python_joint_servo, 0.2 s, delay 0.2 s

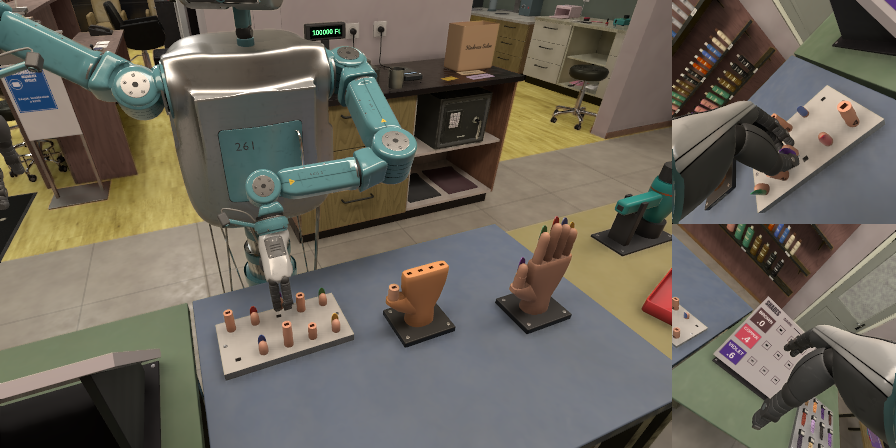R joints 43 126 -22 123 113 -53 19, 375 -426 1157, 0 0 -100, 100 0 0, 96, tips 15 -12 123, 21 106 124, 4 106 125. L joints 77 4 -94 97 31 -92 95, 461 -64 864, 1 0 -100, -100 0 -1, 12, tips 15 -32 125, 21 -59 126, 4 -58 126. Torso joints 290. Base. Camera 1043 -162 1431, -78 30 -56, 36 93 -1
right.servo_j([0.744, 2.207, -0.380, 2.151, 1.975, -0.919, 0.328])
right.gripper.move(0.096)
right.move_thumb(0.015, -0.012, 0.123)
right.move_index(0.021, 0.106, 0.124)
right.move_middle(0.004, 0.106, 0.125)
left.servo_j([1.339, 0.061, -1.633, 1.701, 0.537, -1.597, 1.660])
left.gripper.move(0.012)
left.move_thumb(0.015, -0.032, 0.125)
left.move_index(0.021, -0.059, 0.126)
left.move_middle(0.004, -0.058, 0.126)
torso.move(0.290)
base.move(0.000, 0.000, 0.000)

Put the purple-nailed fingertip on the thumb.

left.servo_j([1.455, 0.253, -1.529, 1.832, 0.675, -1.605, 1.548])
left.gripper.move(0.000)
left.move_thumb(0.016, -0.037, 0.124)
left.move_index(0.021, -0.055, 0.125)
left.move_middle(0.004, -0.056, 0.124)
